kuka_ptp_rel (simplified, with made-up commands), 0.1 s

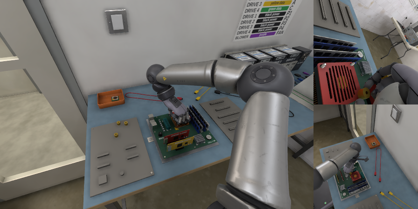R joints 141 45 28 94 126 107 3, 402 -300 58, 1 0 -100, -93 -36 0, 11, tips 14 23 90, 15 56 92, 5 37 62, -8 34 55. Torso joints 653. Base. Head -30 42. Camera 124 -44 476, 64 -37 -67, -50 -87 0

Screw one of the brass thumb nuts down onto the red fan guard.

PTP_REL {A1 2.65, A2 0.79, A3 -0.60, A4 4.86, A5 -5.73, A6 -2.41, A7 -7.97}
GRIP(10.9)
